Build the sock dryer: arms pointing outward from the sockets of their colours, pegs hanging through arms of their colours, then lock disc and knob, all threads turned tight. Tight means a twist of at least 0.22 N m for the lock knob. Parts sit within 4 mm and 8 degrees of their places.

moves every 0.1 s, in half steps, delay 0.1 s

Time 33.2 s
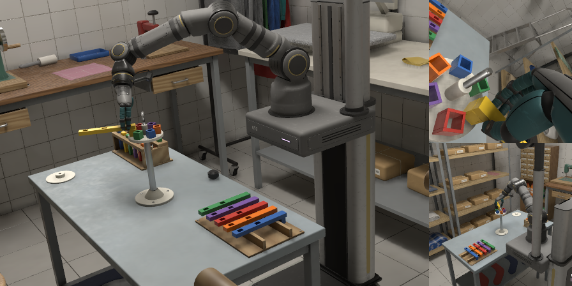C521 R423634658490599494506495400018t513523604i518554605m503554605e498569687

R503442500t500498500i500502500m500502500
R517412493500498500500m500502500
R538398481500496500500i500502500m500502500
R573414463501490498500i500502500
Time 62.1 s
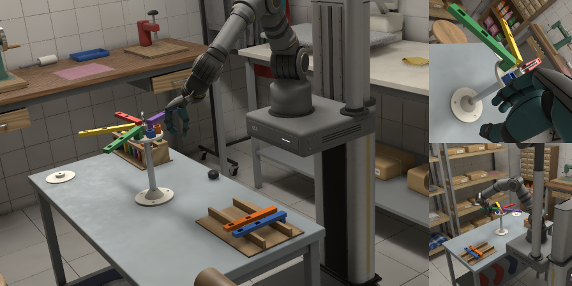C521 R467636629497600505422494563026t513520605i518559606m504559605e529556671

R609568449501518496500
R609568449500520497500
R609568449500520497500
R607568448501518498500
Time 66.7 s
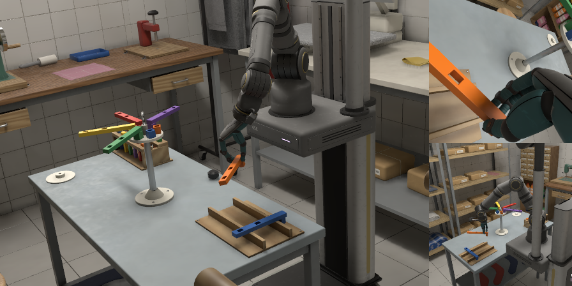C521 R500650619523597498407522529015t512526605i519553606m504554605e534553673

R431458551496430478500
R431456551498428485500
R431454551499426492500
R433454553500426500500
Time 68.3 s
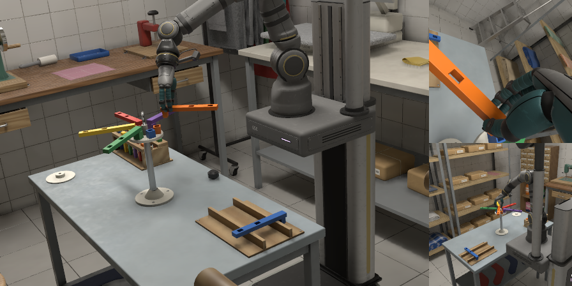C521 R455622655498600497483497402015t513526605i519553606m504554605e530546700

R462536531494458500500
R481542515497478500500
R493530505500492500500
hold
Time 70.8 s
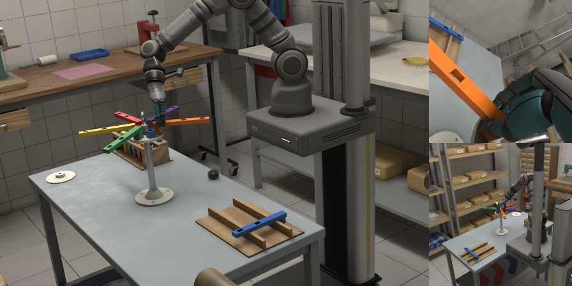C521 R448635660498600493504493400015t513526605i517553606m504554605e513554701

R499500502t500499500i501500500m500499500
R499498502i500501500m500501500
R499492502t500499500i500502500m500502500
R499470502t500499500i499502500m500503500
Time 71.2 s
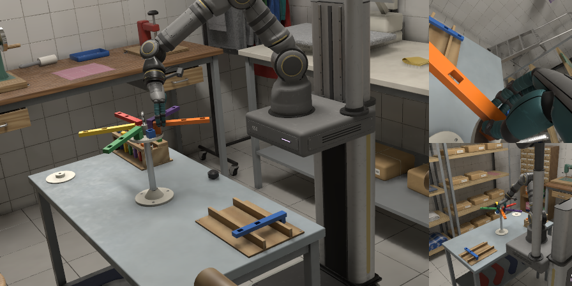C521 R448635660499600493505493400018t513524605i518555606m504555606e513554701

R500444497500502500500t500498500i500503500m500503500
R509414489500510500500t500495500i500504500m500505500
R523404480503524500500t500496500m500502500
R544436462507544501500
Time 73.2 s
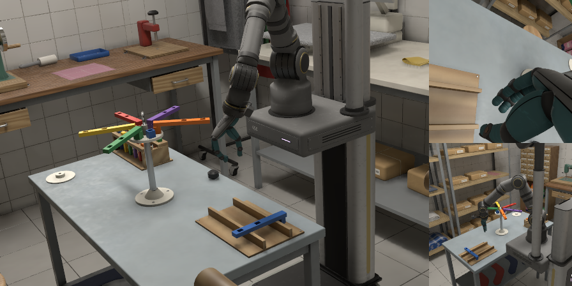C521 R499650617527596502404526513027t512519605i517559606m504559606e532551678

R574552440509572532500
R575554438515572529500
R574558437516572527500
R573572439516572522500
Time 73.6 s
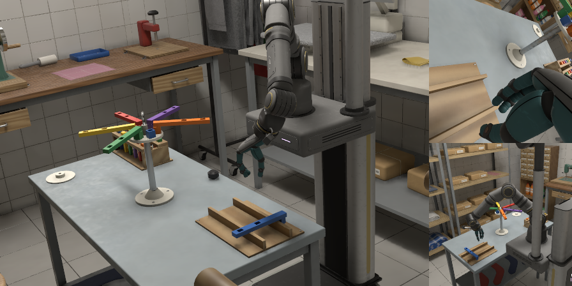C521 R512660606509600501416507554027t512519605i517559606m504559606e537562659

R567584445514566515500
R550584461508550507500
R528574477503530503500
R511548491
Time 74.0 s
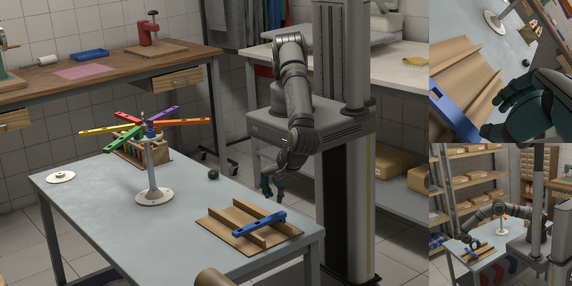C521 R523674597501600508441494581027t512519605i517559606m504559606e542586643

R503522497498504499500
hold
hold
hold
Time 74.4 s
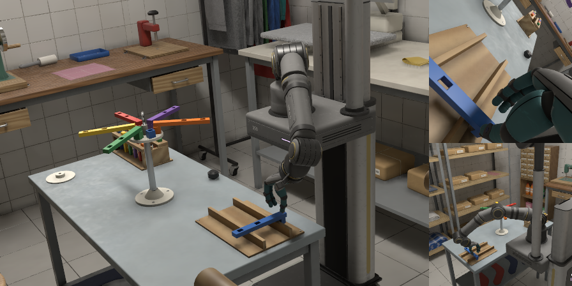C521 R524678596502600507444495583027t512519605i517559606m504559606e542593640

hold
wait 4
R496512502
R493524502
R493534502
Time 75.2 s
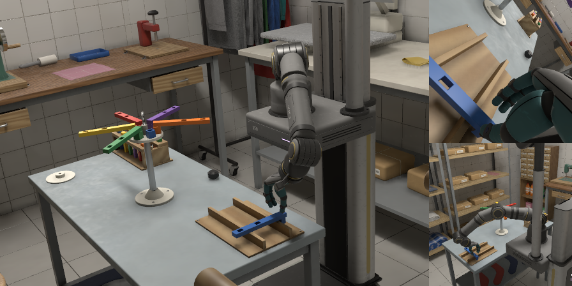C521 R524679596502600507444495583027t512519605i517559606m504559606e542593640

R494534500e494528495
R499524502e495520496
Re496510499
hold
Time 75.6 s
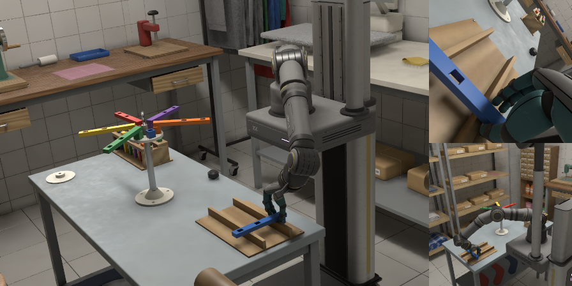C521 R523685596502600507444495583027t512519605i517559606m504559606e541598639

hold
hold
Rt500505500i500496500m500497500
Rt500507500i500493500m500494500
hold
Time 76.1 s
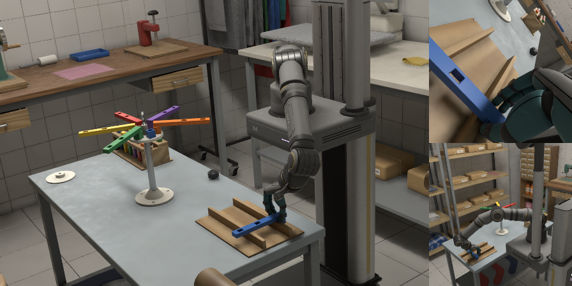C521 R523685596502600507444495583024t513521605i517558606m504558606e541598639

Rt500506500i500493500m500494500
Rt500502499i500497499m500499499
Rt501509498i500494498m500497499
Rt502516495i500490497m500496498
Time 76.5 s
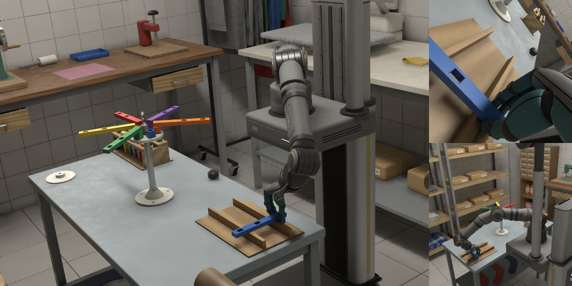C521 R523685596502600507444495583017t513524605i517553606m504554606e541598639

Rt502520493i500488496m500494498
R499494502m500494497
R497472500i499487495m500493497
R496442502500498500500
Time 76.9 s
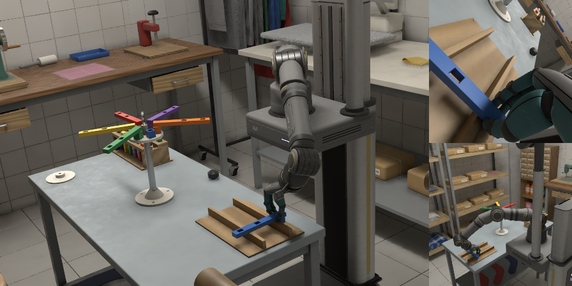C521 R523684596502600507444495583015t513526605i518553606m504554605e541598639

R490408505500496500500
R481388513497490500500
R459386528494478498500
R435396544492464493500
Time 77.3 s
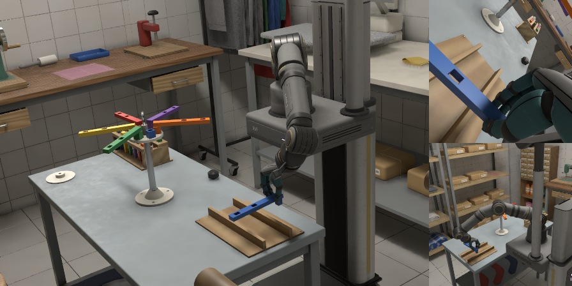C521 R521669597502600506441496581015t513525605i517552606m503553605e541587642

R412412558489454491500
R401424564488448487500
R394432569488444484500
R393436571489442482500
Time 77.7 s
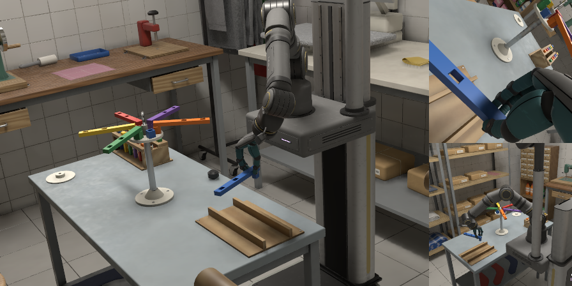C521 R507653606507600500421505561015t513525605i517552606m503553605e537566656

R391438569491442486500
R391438569494442492500
R394438569497442497500
R394438569500440503500
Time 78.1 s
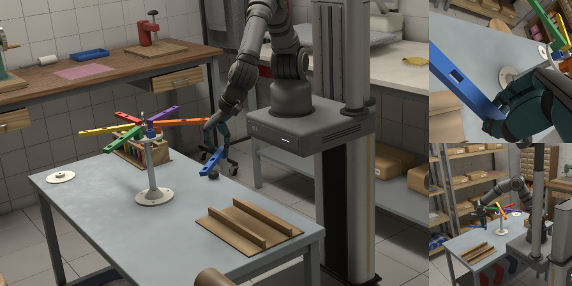C521 R488642618515599499406515529015t513525605i517552606m503553605e533553674

R395440568501440511500
R395440568501440517500
R397440569498442520500
R398440567497442519500
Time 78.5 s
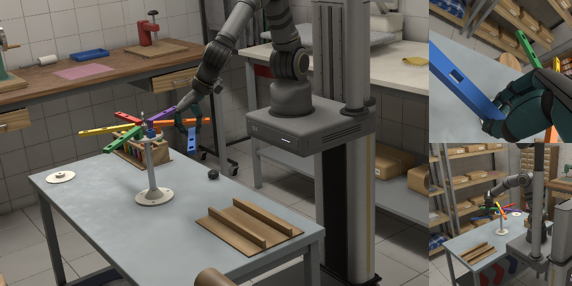C521 R469632630508600503401508494015t513525605i517552606m503553605e534548687

R402448566495444517500
R406458561495446514500
R414474558495452512500
R423488552496458507500
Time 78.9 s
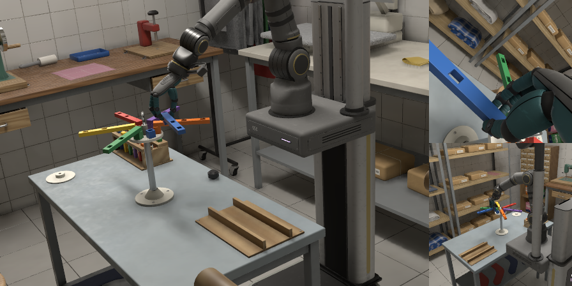C521 R452623641498600501408498461015t513525605i517552605m503553605e536546695

R443516538498468506500
R465536522499480504500
R485536508499490502500
R496520502500496500500
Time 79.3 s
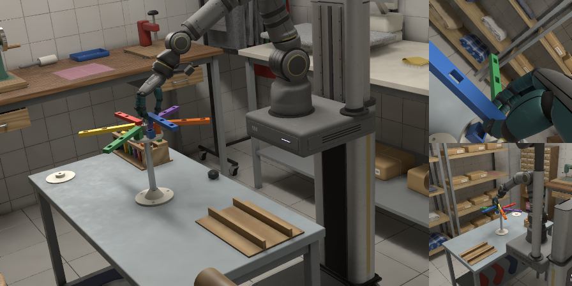C521 R443626648494600499416495446015t513525605i517552605m503553605e530547696

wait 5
R500500500
hold
hold
R500510500498500499500
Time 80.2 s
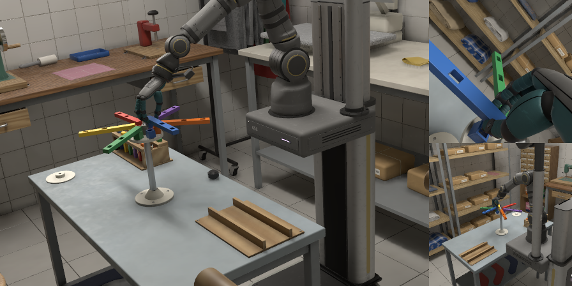C521 R443628648495600499417495445015t513525605i517552605m503553605e528547696

R500520500
R499528502498500496500t501519493m500494498
R499528502
R499526502
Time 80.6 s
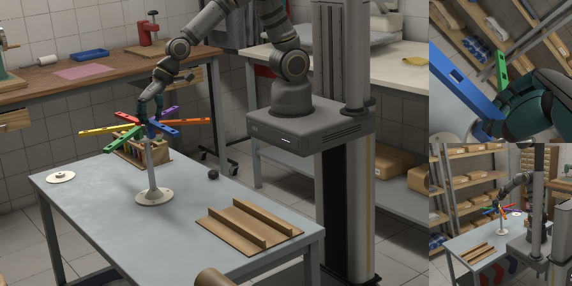C521 R443630648495600498417495445015t513526605i517552605m503553605e527548696

R500524500
R500516500
hold
R500502500
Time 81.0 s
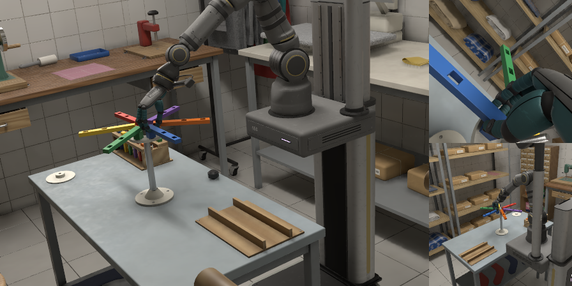C521 R443635648496600498417496445015t512526604i517552605m503553605e525549695

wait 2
Rt501510497i500493498m500497499
R498500499t500499500i500499500m500499500
R498498499i500501500m500501500
R500494500t500499500i500502500m500502500
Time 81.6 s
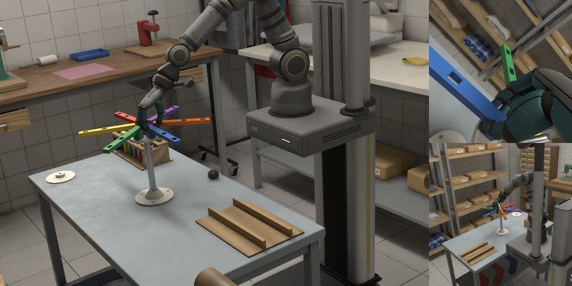C521 R443635648496600498417496445017t512523605i517553606m503554605e525549695

R499474502t500499500i500502500m500503500
R497448503t500498500i500503500m500503500
R495416509500504500500t501495500i500506500m500505500
R490400523498510499500
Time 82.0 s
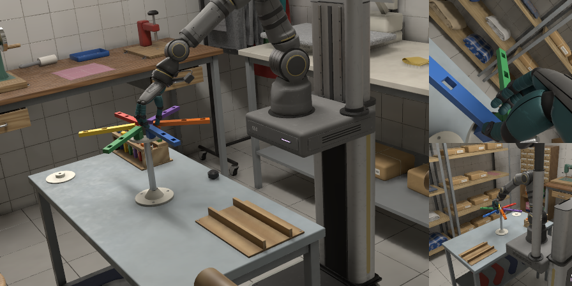C521 R442629648496600498417496445022t512522605i517556606m503557605e526548696

R477420557498524496500i500503500
R461458593498538490500
R451500617498548485500
R447524624497550482500
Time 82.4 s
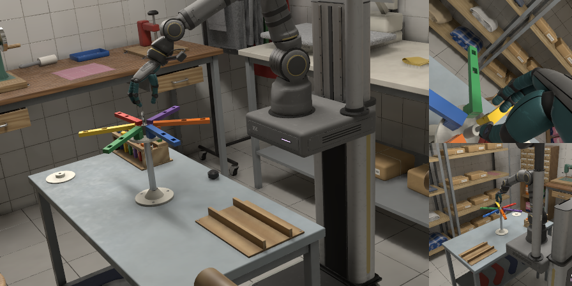C521 R438617658499600497409498459029t513518605i517560606m503560605e532546698

R449536625497550482500
R449538625496550480500
R449538625495550482500
R450538624493550483500
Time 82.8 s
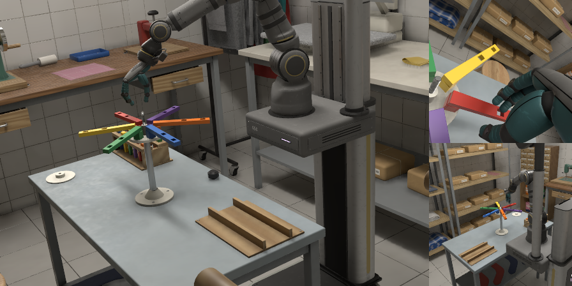C521 R430623680510599493401509488029t513518605i517560606m503560605e525548699

R451538625492550488500
R453540624491552495500
R454540625493552502500
R453538624493552508500
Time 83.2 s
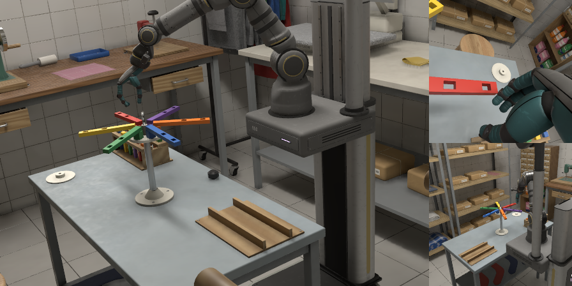C521 R421630702513598484403516518029t513518605i517560606m503560605e515553701

R455536623497552513500
R455538623498552517500
R457538622503552521500
R455538620504552522500
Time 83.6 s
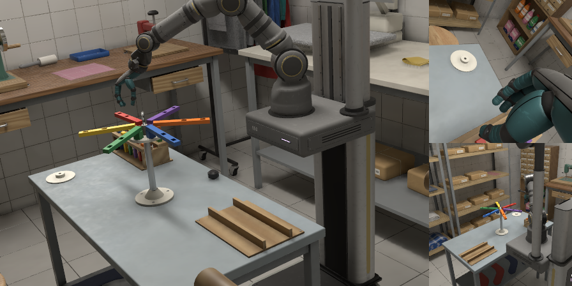C521 R413637724500598479412510547029t513518605i517560606m503560605e508557704

R454540619507552522500
R456544616507552519500
R459556608505548515500
R463564593505540512500
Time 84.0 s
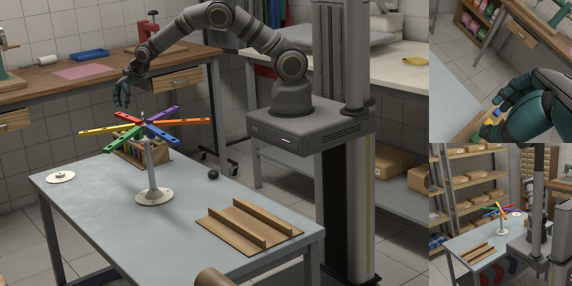C521 R404644745483597485431499573029t513518605i517560606m503560605e499566705

R474570565503528508500
R485564538502516504500
R494542516500508503500
hold
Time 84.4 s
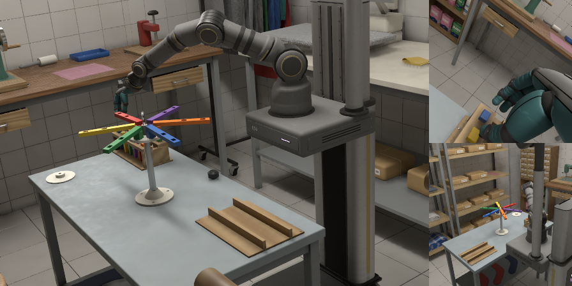C521 R400656757476597489444495583029t513518605i517560606m503560605e489579706

R498504499
hold
hold
hold
Rt500497501i500504501m501496498
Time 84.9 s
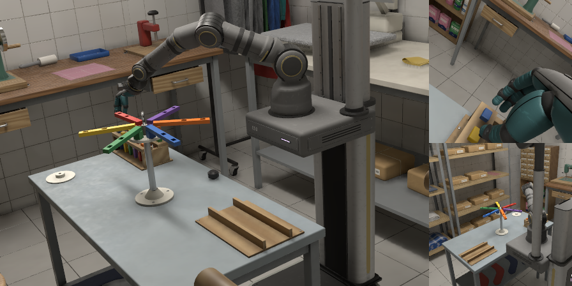C521 R400657757476596490445495583029t513518605i517560606m503560605e489580706

Rt500488501i499514501m501486489
Rt500479500i497523499m501478474
Rt501477499i496521498m501480466
Rt500481498i496516497m501490473
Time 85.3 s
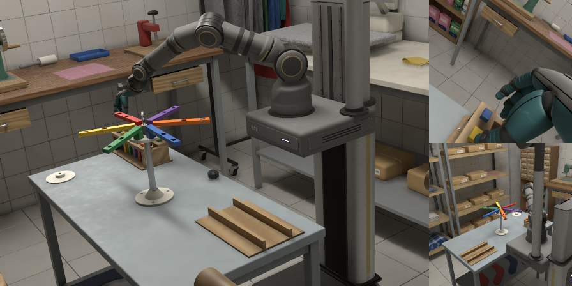C521 R400657756476596490445495583047t513500605i515581606m504539581e489580706

Rm501499484
Rm501500492
hold
R500502500t500507501i500498501m500500497
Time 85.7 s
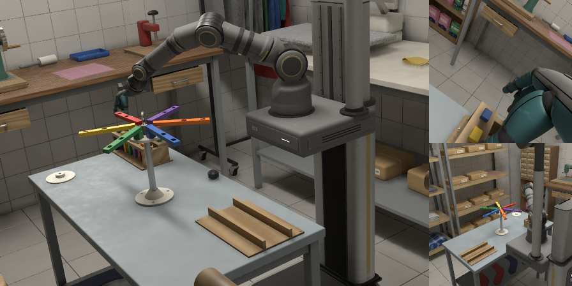C521 R400657756476596490445495583060t513490603i513589604m505537565e489580706

R500508500t500513501i500492501
R500516500t500516501i500489501m500500499
R500522500t500513500i500489500
R502526501t500512500i500488500
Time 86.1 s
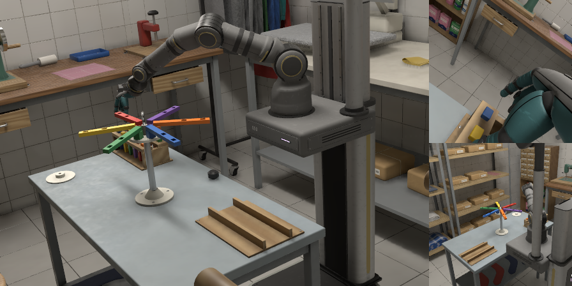C521 R400659757476596490445495583039t513505605i513578605m505537562e489581706

R502526501t500514500i500487500
R500524500t500508500i500487500
R500524500i500488500
R500524500t500502500i500495500
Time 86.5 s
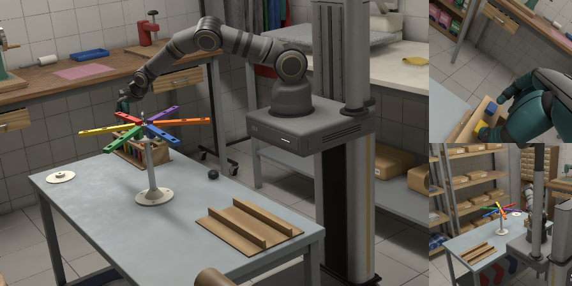C521 R400663757476597490445495583022t513516605i513564605m505537562e488583706

R502526501t500502500i500496500
R500526500t500503500
R500526500t500502500i500497500
R500524500t501508499i501492499m500500498
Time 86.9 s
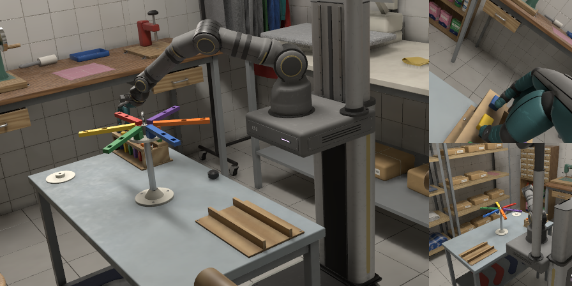C521 R400668757476596490445495583017t513518605i513559605m505537562e487585707

R502526501t500502500i500498500m499500500
R502524501i500501500m500500501
R500516500m500500501
Rt500498500
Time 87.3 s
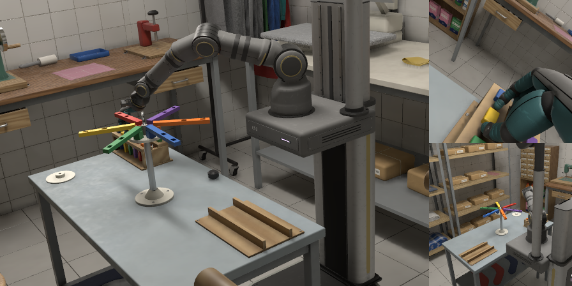C521 R400672757476596490445495583013t513521604i513557605m505536562e486588707

hold
Rt500499500
hold
Rt500502500i500499500
Rt500504500i500496500
hold
Rt500504500i500496500
